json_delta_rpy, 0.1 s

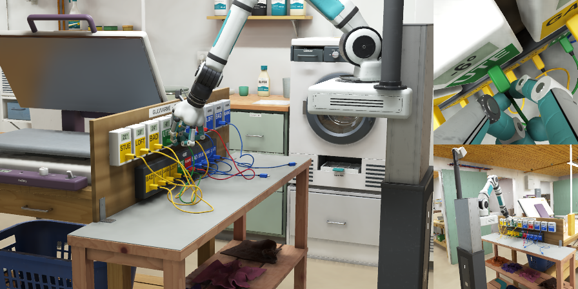R 617 138 176, 51 -9 -86, -86 -5 -50, 39, tips 0 28 100, 10 4 145, 16 22 108, -16 22 108, -5 5 143. Base. Camera -346 2102 562, 38 -91 -18, -92 -38 0

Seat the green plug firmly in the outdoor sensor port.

{"arm": {"position": {"x": -1.2, "y": -0.8, "z": 0.1}, "grip": 0.24}}
